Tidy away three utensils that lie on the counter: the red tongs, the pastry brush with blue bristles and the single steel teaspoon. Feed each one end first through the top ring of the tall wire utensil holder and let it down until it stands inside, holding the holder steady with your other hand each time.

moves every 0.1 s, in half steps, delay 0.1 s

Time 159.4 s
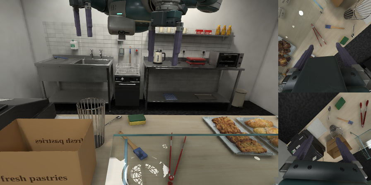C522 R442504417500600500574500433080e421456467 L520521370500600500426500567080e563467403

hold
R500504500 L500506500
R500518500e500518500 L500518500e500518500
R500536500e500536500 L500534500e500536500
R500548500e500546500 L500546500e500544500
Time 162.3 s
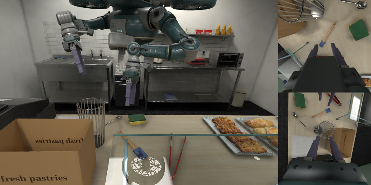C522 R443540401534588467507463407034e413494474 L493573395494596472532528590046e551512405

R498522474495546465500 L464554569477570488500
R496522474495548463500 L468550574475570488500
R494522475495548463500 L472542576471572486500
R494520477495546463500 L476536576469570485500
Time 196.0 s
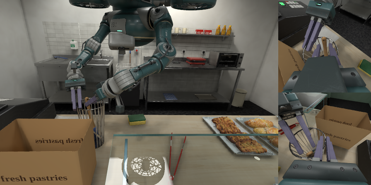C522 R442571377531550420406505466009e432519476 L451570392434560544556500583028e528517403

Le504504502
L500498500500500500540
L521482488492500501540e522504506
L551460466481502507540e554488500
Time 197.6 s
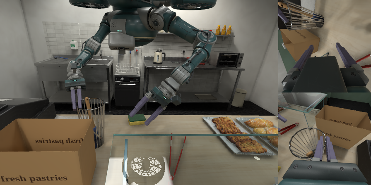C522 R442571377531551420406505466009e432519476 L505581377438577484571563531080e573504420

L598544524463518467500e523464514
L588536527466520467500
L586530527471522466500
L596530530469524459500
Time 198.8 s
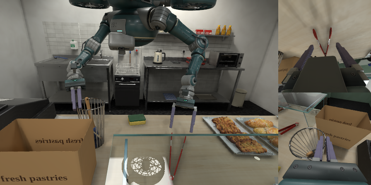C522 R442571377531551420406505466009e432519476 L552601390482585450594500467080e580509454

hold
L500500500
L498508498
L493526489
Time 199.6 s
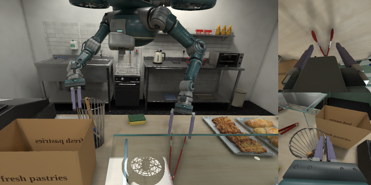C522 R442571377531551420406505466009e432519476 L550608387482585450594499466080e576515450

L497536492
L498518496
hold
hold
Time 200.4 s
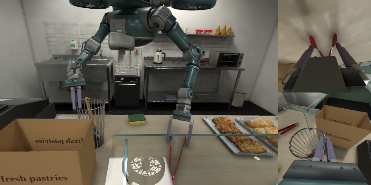C522 R442571377531551420406505466009e432519476 L549616385482585450594499466077e572520446

L500500500500500500460
L500500500500500500490
L500500500500500500490
L500500500500500500490
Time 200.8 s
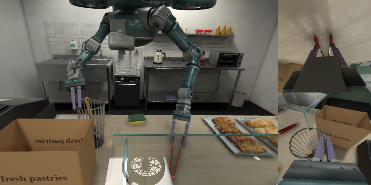C522 R442571377531551420406505466009e432519476 L549616385483585450594499466042e572520446

L500500500500500500490
L500500500500500500490
L500500500500500500490
L500500500500500500490
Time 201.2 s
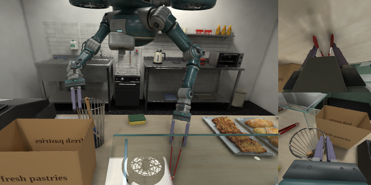C522 R442571377531551420406505466009e432519476 L549616385483585450594499466052e572521446

L500500500500500500490
L500500500500500500490
L500500500500500500490
L500500500500500500490
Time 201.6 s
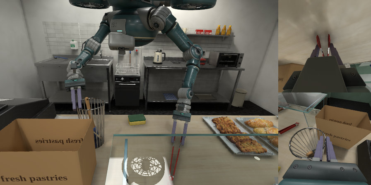C522 R442571377531551420406505466009e432519476 L549616385483585450594499466035e572521446

L500500500500500500490
L500500500500500500490
L500500500500500500490
L502500500500500500490
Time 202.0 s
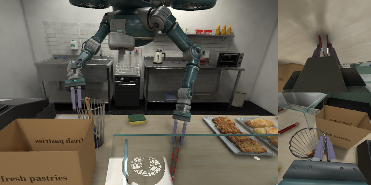C522 R442571377531551420406505466009e432519476 L549616385483585450594499466024e572521446

L502500500500500500490
L502500500500500500490
L500500500500500500490
L500500500500500500493
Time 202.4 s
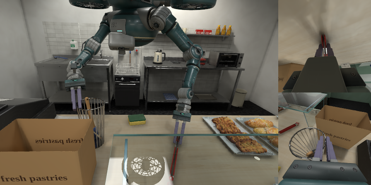C522 R442571377531551420406505466009e432519476 L549616385482585450594500466015e572520446

L500500500500500500493
L500500500500500500493
L500500498500500500494
hold
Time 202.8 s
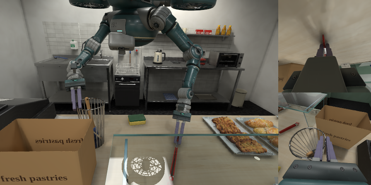C522 R442571377531551420406505466009e432519476 L549616385482585450594500466008e572520446

hold
L500500500
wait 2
L488482521e503496532
L474466544502498502500e507490563
L461460567502492506500
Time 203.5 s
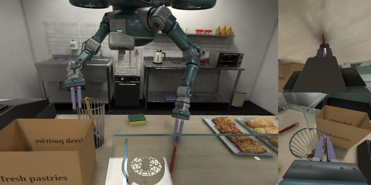C522 R442571377531551420406505466009e432519476 L547613388482585450594500466008e572520448

L450460572503482514500
L448450546505460533500
L452438504510444549500
L456432478514438557500e496496524
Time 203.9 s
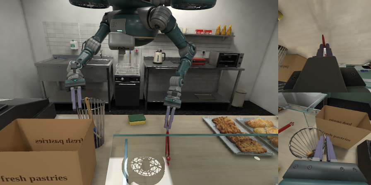C522 R442571377531551420406505466009e433519476 L537603399479584450598517487008e571518466

L456430470515440559500e495500514
L459430467515446559500e500498504
L459428465517450562500e504496496
L459428465519454564500
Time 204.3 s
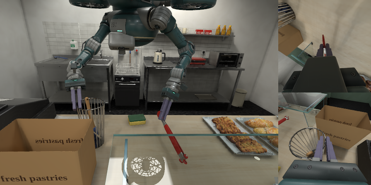C522 R442571377531551420406505466009e432519476 L529589393466578448578555531008e570518470

L459426467519460564500
L458422469521466564500
L458418471523470564500e507496485
L458416473525474562500e494510494
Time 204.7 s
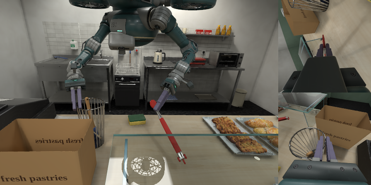C522 R442571377531551420406505466009e432519476 L520573386446566448533574559008e573516467

L458414477525480562500e486520497
L459410481525486562500
L461408487525490560500
L462404493527494558500
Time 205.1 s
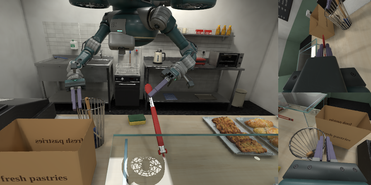C522 R442571377531551420406505466009e432519476 L511554382427547451492565575008e572518464

L466404499528500556500
L467400505530506555500
L469400514530510553500
L470402526530514551500
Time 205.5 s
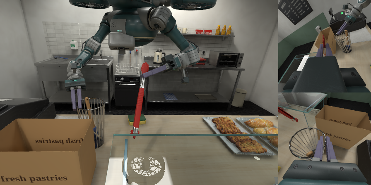C522 R442571377531551420406505466009e432519476 L504533382412524460471539588008e572520460

L467410536530518549500
L448428542529522544500e493510487
L432454543525522536500
L428486526518514524500
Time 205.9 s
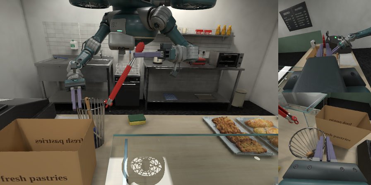C522 R442571377531551420406505466009e432519476 L494516390403500476476508597008e571521457

L437508509509508513500
L460512501
hold
L500502500
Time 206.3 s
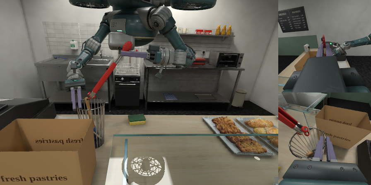C522 R442571377531551420406505466009e433519476 L483516392402493481481500598008e567526453

hold
hold
hold
L484512495503498490500
L469526487506496478500
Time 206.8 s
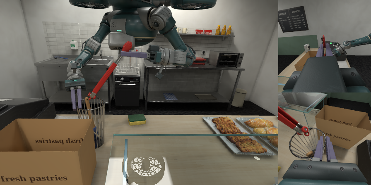C522 R442571377531551420406505466009e432519476 L484517392402494481481500598008e567525453

L457536485506494470500
L451540482505492468500e539446417
L453538482504492470500e534432400
L459532487504494474500e511448411
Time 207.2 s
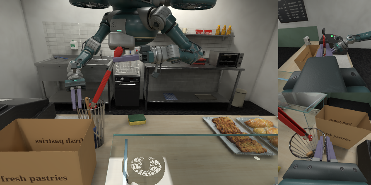C522 R442571377531551420406505466009e432519476 L476522390403510478477500597008e573518442

L461530489504494476500e478498444
L459536487506492476500
L459542485506492478500
L463546485506494480500
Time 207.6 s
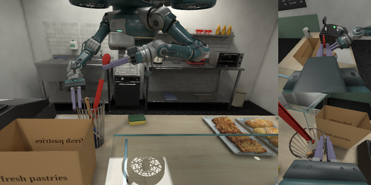C522 R442571377531551420406505466009e432519476 L466531387409532473473502596008e569517428

L469550487505494482500
L475550492505496484500
L478550494503498488500
L484548495503500492500
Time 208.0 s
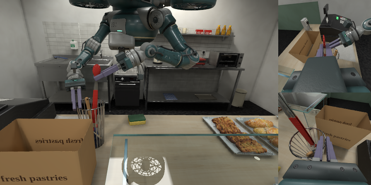C522 R442571377531551420406505466009e432519476 L459541384415545471469502595008e559525425

L488546497502500494500
L492542497502500494500
L496538498
L498536498
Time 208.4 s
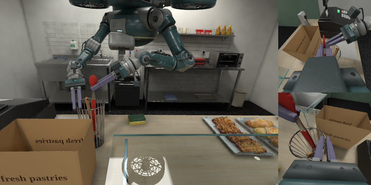C522 R442571377531551420406505466009e432519476 L456551383418550472469502595008e554527425

L500528500
L500512500
L500502500500500498500
hold
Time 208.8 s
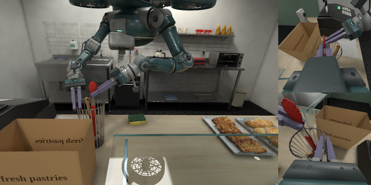C522 R442571377531551420406505466009e432519476 L455557383418550472469502595008e554528426

hold
hold
L500502500
L500506500
L500510502
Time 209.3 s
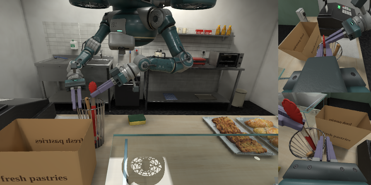C522 R442571377531551420406505466009e432519476 L455557383419551472469502595008e553528426

L502512500
L502512500
L500510500
L500510500
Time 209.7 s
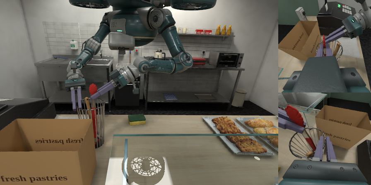C522 R442571377531551420406505466009e432519476 L456560383418551472469502595008e553529426

L500510500
L500510500
L500512500
L500512500
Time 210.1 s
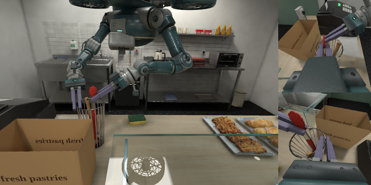C522 R442571377531551420406505466009e432519476 L455562383418551472469502595008e553529426

L502510500
L502508500
L500500500
hold
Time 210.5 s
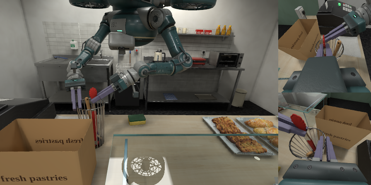C522 R442571377531551420406505466009e432519476 L455563383418550472469502595008e553529426

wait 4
L502500500500500500540
L502500500500500500540
L502500500500500500540
L500500500500500500540
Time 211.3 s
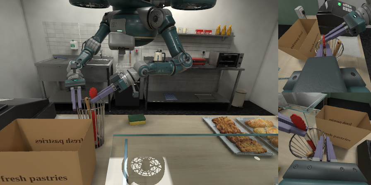C522 R442571377531551420406505466009e432519476 L455563383418550472469502595008e553529426

L500500500500500500540
L500500502500500500540
L500500500500500500540
L500500500500500500537
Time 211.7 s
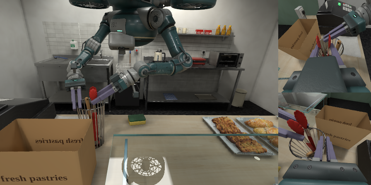C522 R442571377531551420406505466009e432519476 L455563383418550472469502595043e553529427

hold
hold
hold
hold
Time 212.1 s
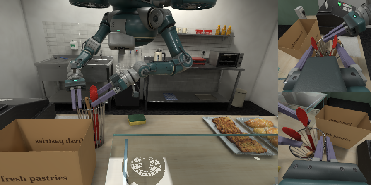C522 R442571377531551420406505466009e432519476 L455563383418550472469502595079e553529426

hold
hold
L527498510
L555496518
L572494524
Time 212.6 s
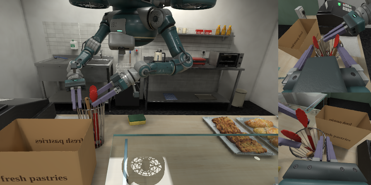C522 R442571377531551420406505466009e432519476 L457563384418550472469502595080e555528427

R500500500500500500525 L576492526
L584490529
L588486529
L578484526
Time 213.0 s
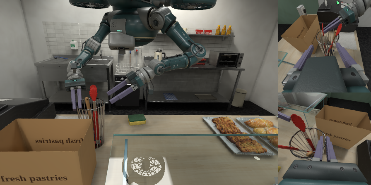C522 R442571377531551420406505466009e432519476 L472562388418550472469502595080e571517431

R498496502 L564488523
R493478511 L535494513
R490460523 L512498505
R489446531
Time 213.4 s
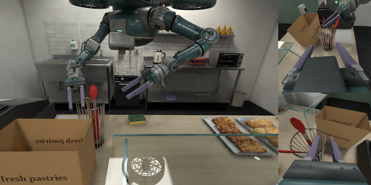C522 R442569378531551420406505466034e430520478 L487559394418551472469502595080e580501432

R489440533
R487436535
R489436535
R489440533
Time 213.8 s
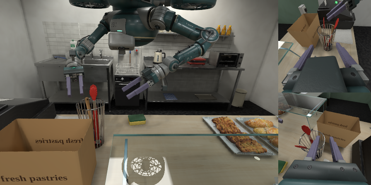C522 R439557385531551420406504467034e418520489 L487559394418550472469502595080e580501432

R492448527
R495466518
hold
hold
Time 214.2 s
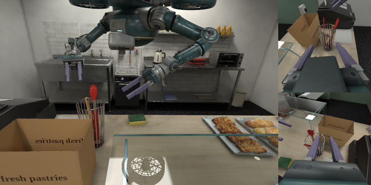C522 R437546391531551420406505467034e412518495 L487559394418550472469502595080e580501432

hold
hold
R500500500
hold
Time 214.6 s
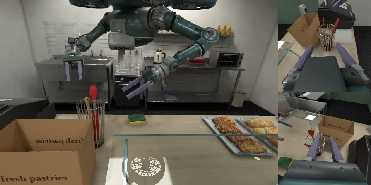C522 R437546391531551420406505466034e412518495 L487559394418550472469502595080e580501432

hold
hold
hold
hold
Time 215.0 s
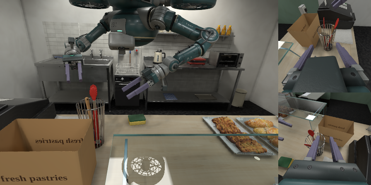C522 R437546391531551420406505466034e412518495 L487559394418550472469502595080e580501432

done
